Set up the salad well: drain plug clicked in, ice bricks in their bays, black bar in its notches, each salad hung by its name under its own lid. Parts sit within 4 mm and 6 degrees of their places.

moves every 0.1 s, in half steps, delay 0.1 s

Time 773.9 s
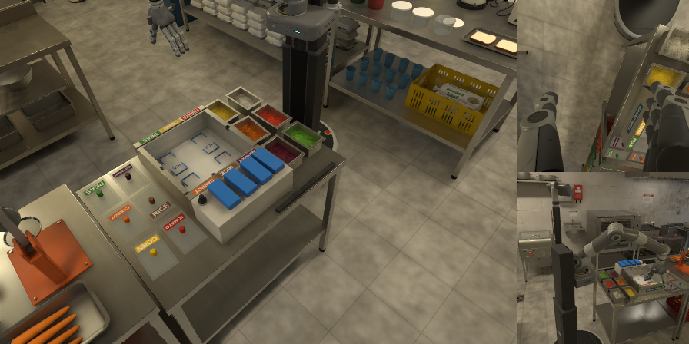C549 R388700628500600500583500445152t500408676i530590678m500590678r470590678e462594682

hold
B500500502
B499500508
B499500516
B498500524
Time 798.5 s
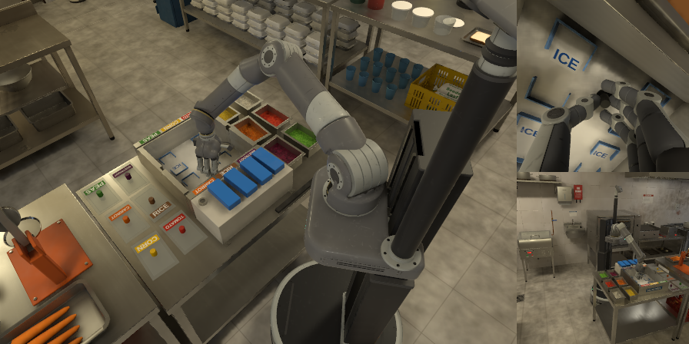C549 R442770495498600491471491405012t500484676i530506676m500520680r470506676e513635478

Rt500500499i500499500m500501500r500499500
R498484498t500499500i500501500m500503500r500501500
R500462498t500501500i500500499m500501500r500500499
R502440498t500500499i500502500m500502500r500502500
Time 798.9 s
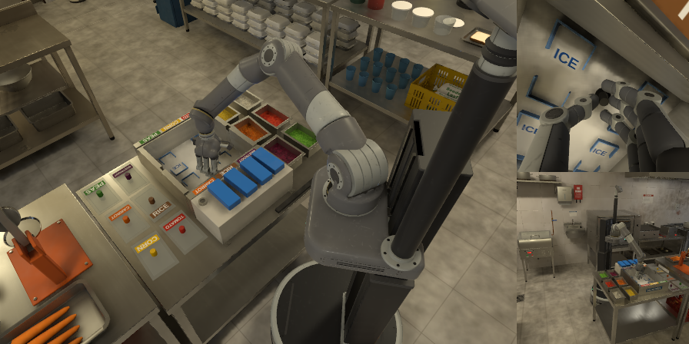C549 R442768495498600492471491405017t500481676i530506676m500521680r470506676e513634477

R508424497500504500500t500495499i500509500m500505499r500509500
R531410496500512500500t500486500i500520502m500512499r500520502e546428490
R560402491498520500500t500478500i500523502m500518498r500523502
R584410488498526500500t500479500i500525502m500517499r500525502
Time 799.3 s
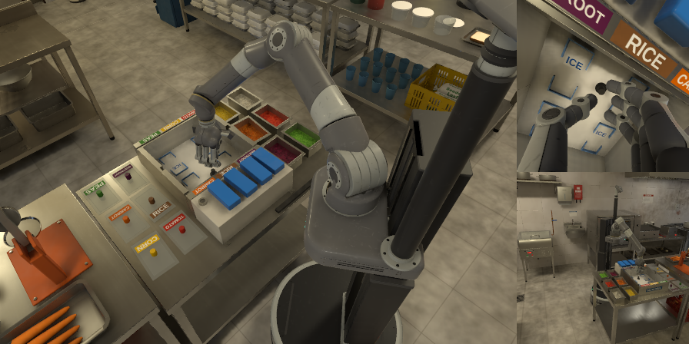C549 R446750494497600492466492407030t500475676i530518676m500528679r470518676e519621475

R601426484498530500500t500485500i500519501m500511499r500519501
R609442481496532500500
R617452480496534500500t500496500m500501500
R624464479496532500500
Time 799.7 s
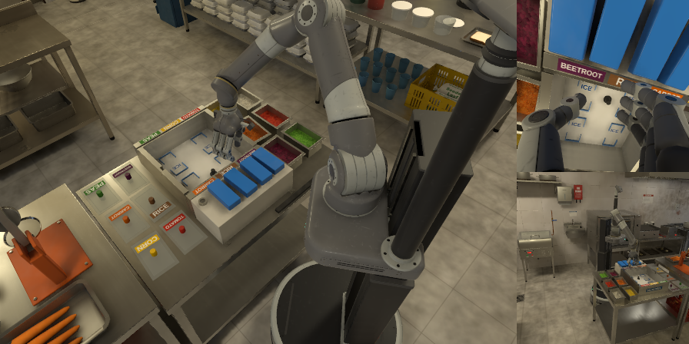C549 R469734490494600492445491417060t500458676i530540678m500542678r470540678e537600468

R622474479498528500500
R609486481498522500500
R595498484498514500500e558474473
R566508488
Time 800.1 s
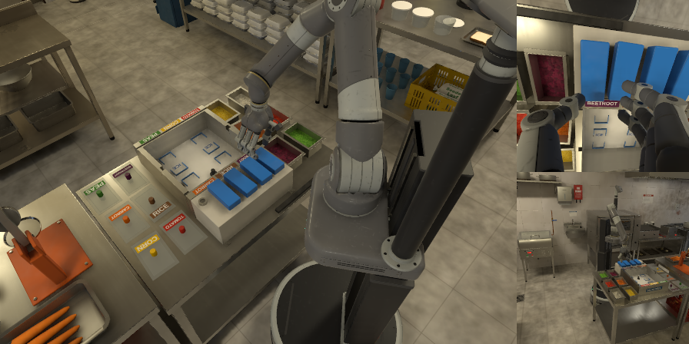C549 R494729486492599493430490429061t500457676i530541678m500541678r470541678e554587458

R539514495498502498500
R516514498
R504510499
hold
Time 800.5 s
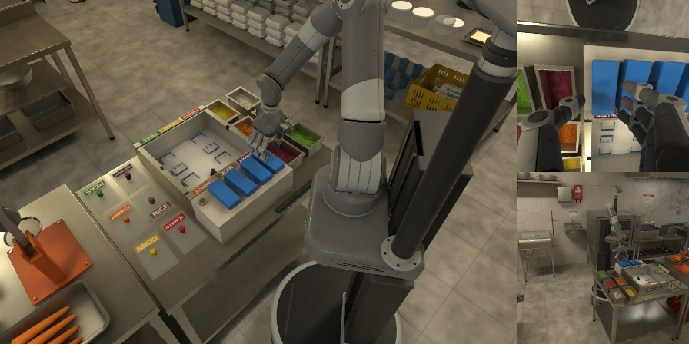C549 R501732485493599493429490430061t500457676i530541678m500541678r470541678e559586456

hold
hold
R502518500
R502534500
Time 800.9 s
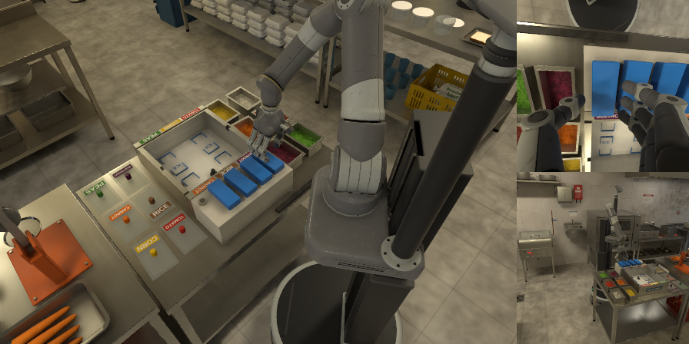C549 R502734485493599493429490430061t500457676i530541678m500541678r470541678e558587458

R500536500
R502528500
R509516505
R515506512
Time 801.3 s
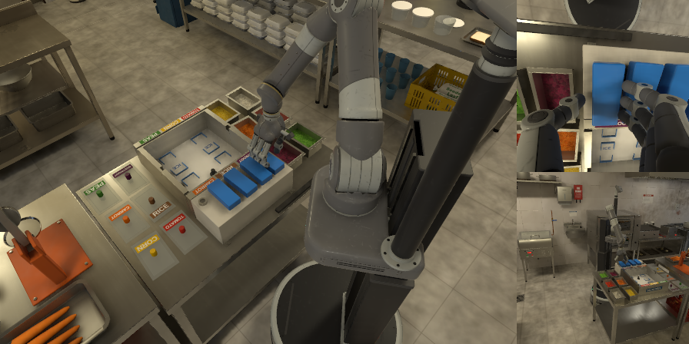C549 R502739485493599492429489430062t500457676i530541678m500542678r470541678e557590461

R518504516
R518504516
R509510507
R498518498m500498499
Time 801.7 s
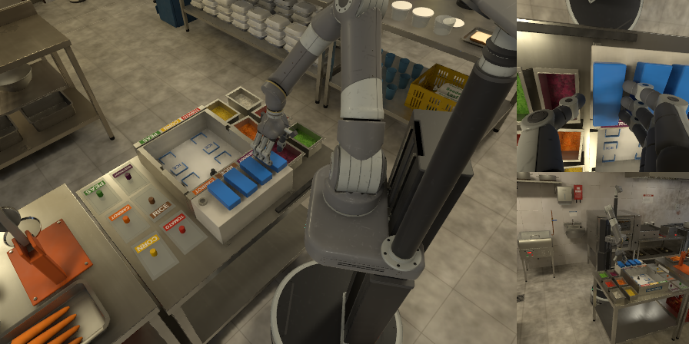C549 R505740488492599492429489430063t500457676i530542678m500543678r470542678e560591462

R495522495
R495520495t500504500i500500501m500499500r500500501
R497508496t500505500i500501500m500501500r500501500
hold
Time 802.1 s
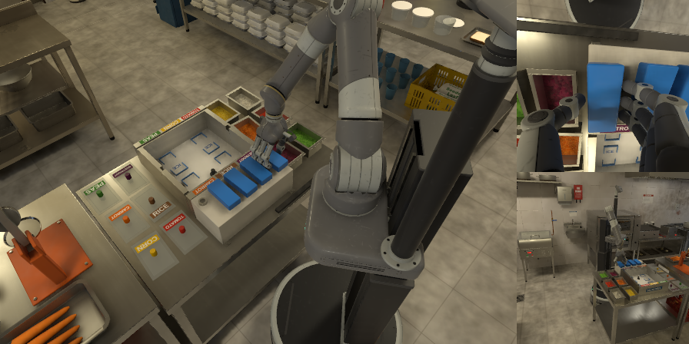C549 R504743487493599492429489431059t500459676i530542678m500541678r470541678e557593464

Rt500505500m500501500
Rt500505500
Rt500505500
Rt500503499i500498500m500498500r500498500
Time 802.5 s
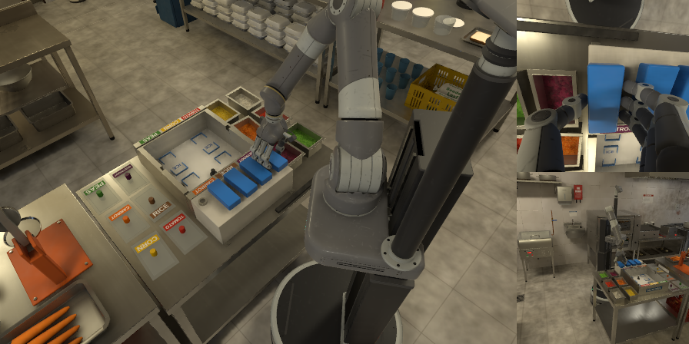C549 R504743487493599493429490430056t500463676i530542678m500542678r470542678e557593464

Rt500508498i500495500m500495500r500495500
Rt500514496i500491499m500492499r500491499
Rt500515496i500491499m500492499r500491499
R500496500t500517495i500490498m500490498r500490498
R500482502r500490498
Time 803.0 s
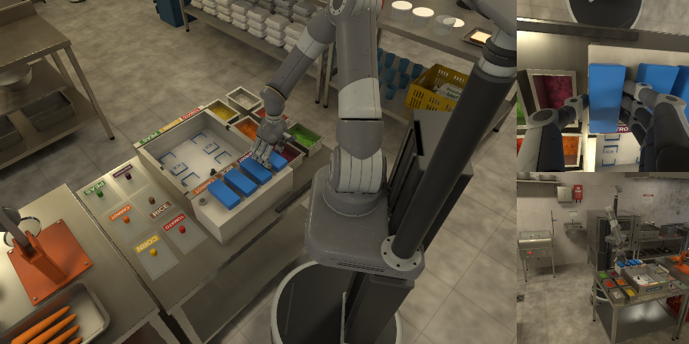C549 R504743487493599493429490430051t500466675i530539678m500540678r470540678e556593464

R496466503
R477454509
R448448516m500491499
R411458517
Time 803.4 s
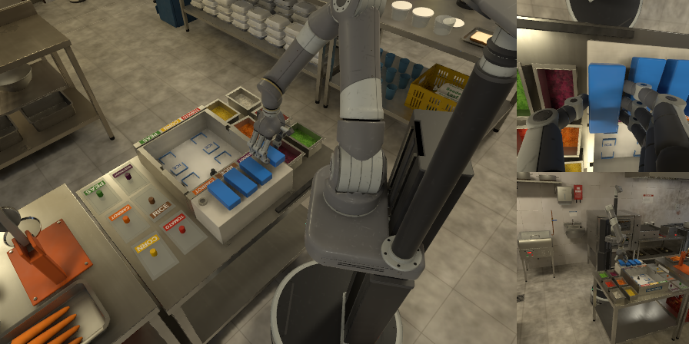C549 R500735488493599493429490430050t500466675i530539678m500539678r470539678e557590461

R383472514
R372490508e432532526
R371502504500502500500
R371512502
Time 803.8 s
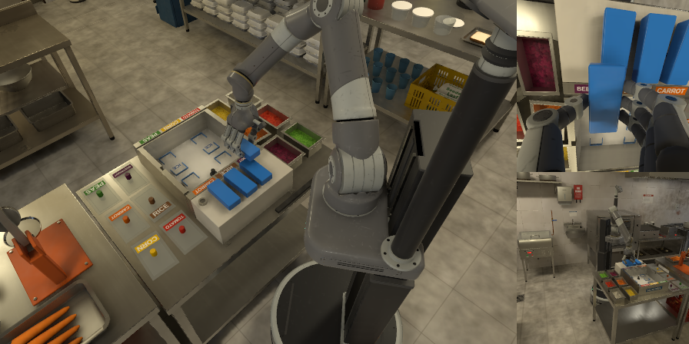C549 R475731491493599492429490431050t500466675i530539678m500539678r470539678e546593463

R371522498
R374536490502500502500
R381546487
R392562480
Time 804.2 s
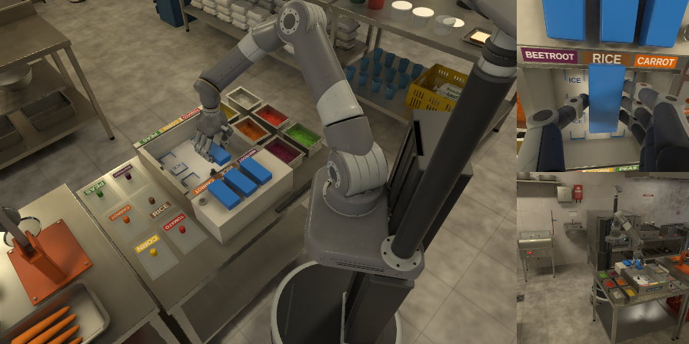C549 R447737489493599492428490431050t500466675i530539678m500539678r470539678e526605468

R404576474502502502500
R431586469
R460584469
R483564476e475540503
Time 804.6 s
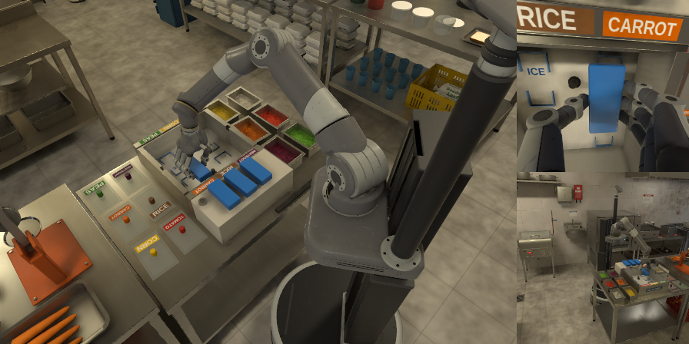C549 R428755483494599492427490432050t500466675i530539678m500539678r470539678e507621468

R498540484e491524505
R503520492
R503510494
hold
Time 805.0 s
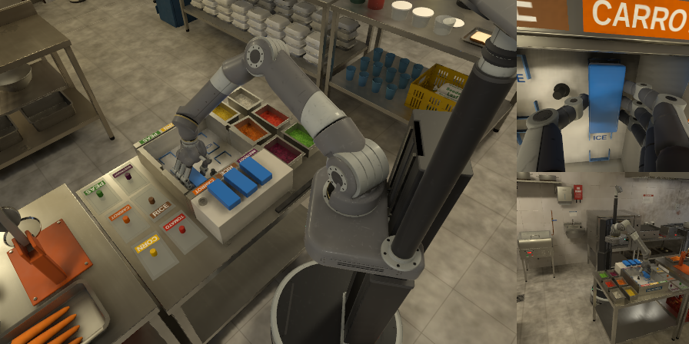C549 R427763480493599493428490432050t500466675i530539678m500539678r470539678e503627469

hold
hold
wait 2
R502514500
R502526500
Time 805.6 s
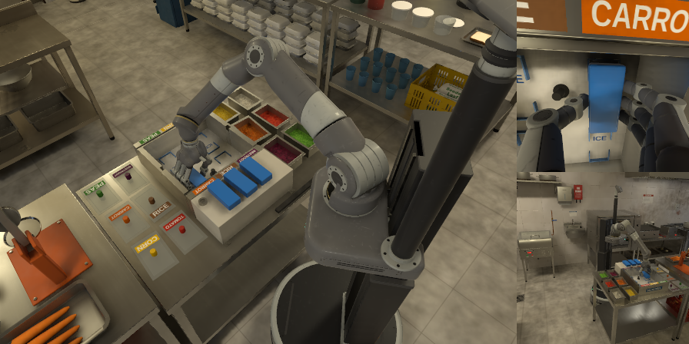C549 R427763480492599493428489432050t500466675i530539678m500539678r470539678e503628469

R500528500
R500522500t500513497i500493499m500493499r500493499
R500514498t500504499i500498500m500498500r500497500
R500508498t500499500i500501500m500501500r500501500
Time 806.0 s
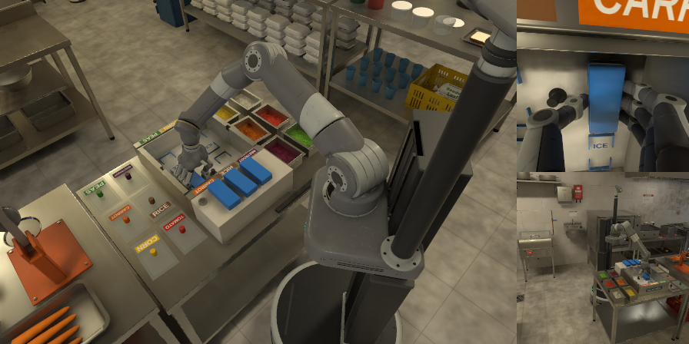C549 R427769480493599493428490432050t500466675i530539678m500539678r470539678e502631469

Rt500498500i500502500m500502500r500502500
Rt500497500i500503500m500503500r500504500
Rt500496500i500504500m500504500r500504500
Rr500503500
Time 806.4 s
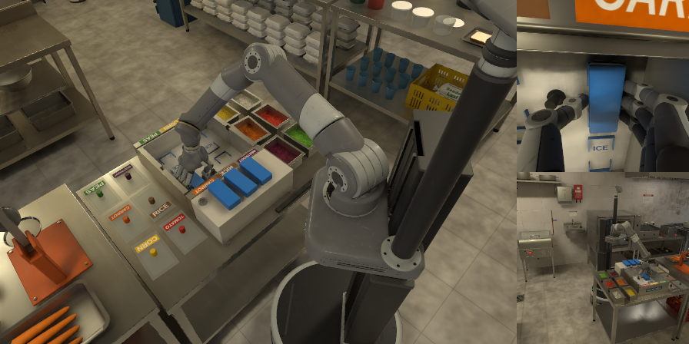C549 R427770480492599493428490432055t500463675i530541678m500542678r470542678e501632469

Rt500496500i500501500m500501500r500499500
Rt500496500i500498500m500498500
R500498500t500496500
R500482500r500498500
R500460500t500497500r500499500
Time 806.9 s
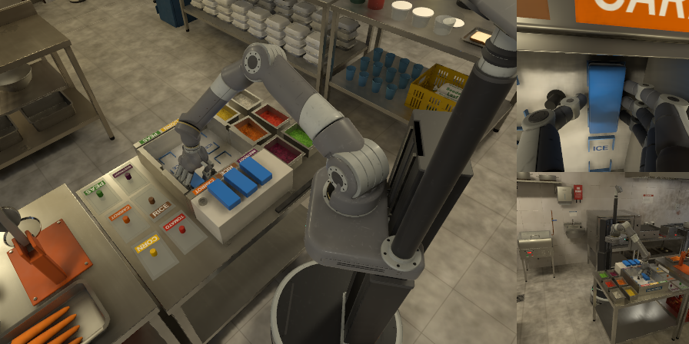C549 R427770480492599493428490432060t500459675i530542678m500542678r470542678e501632469

R504430497
R509408489
R524396473502500502500
R542396455504502502500
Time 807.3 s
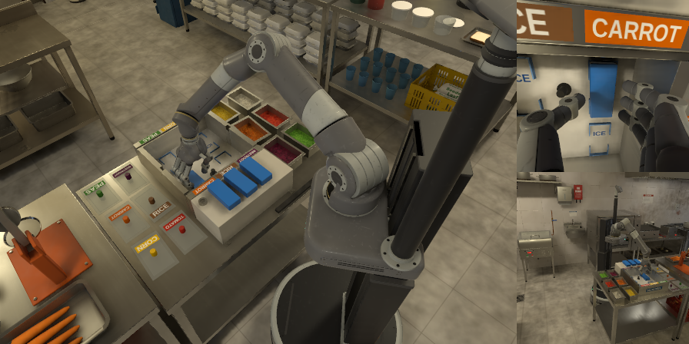C549 R428756479492599493428489432062t500457675i530542678m500542678r470542678e505621467

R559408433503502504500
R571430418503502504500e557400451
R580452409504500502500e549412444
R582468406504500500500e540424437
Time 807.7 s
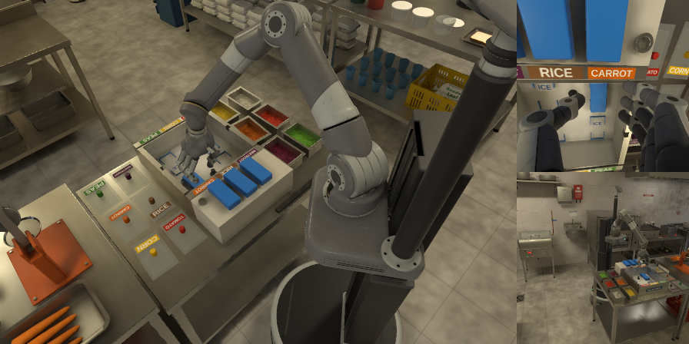C549 R440736465488599497427489432062t500456675i530542678m500542678r470542678e517598457

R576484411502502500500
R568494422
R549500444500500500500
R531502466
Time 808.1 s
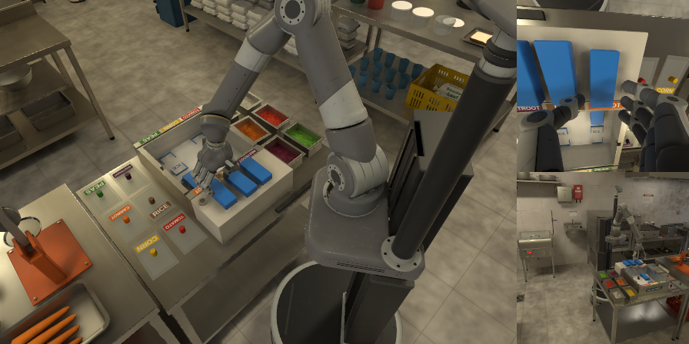C549 R458731445486599500427490433062t500456675i530542678m500542678r470542678e525582441

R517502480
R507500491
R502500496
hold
